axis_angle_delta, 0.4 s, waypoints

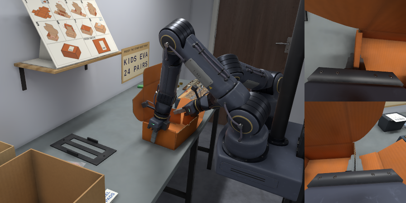R 454 -118 72, 87 -1 -49, -1 -100 0, 2. L 451 114 22, 22 0 -98, -3 -100 -1, 9. Base. Camera -51 1020 613, 46 -81 -37, -86 -51 3

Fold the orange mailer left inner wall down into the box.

right position: 0.0 0.0 -0.4; rotation: 0.07 0.88 0.46 0.8; gripper: 0.0
left position: 0.2 0.1 -1.7; rotation: 0.31 -0.95 0.01 1.4; gripper: 0.7
base: 0.0 0.0 0.0
